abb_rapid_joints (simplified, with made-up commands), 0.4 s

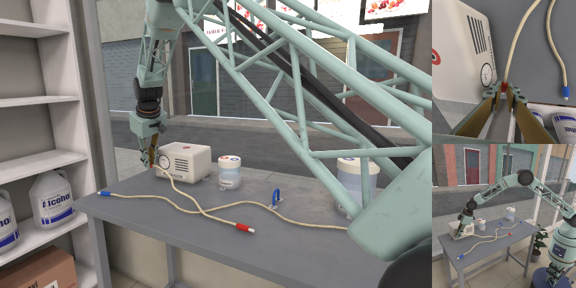R joints 34 54 72 -3 31 -19, 933 -616 90, 31 -25 -92, 23 96 -18, 16. Torso joints 160. Base. Camera 136 188 435, 49 -84 -24, -87 -50 -3
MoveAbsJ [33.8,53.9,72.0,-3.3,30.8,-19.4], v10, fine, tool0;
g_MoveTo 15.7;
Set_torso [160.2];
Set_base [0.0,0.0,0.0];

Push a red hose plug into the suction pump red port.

MoveAbsJ [31.4,56.2,58.9,-13.1,51.5,-25.3], v150, fine, tool0;
g_MoveTo 0.0;
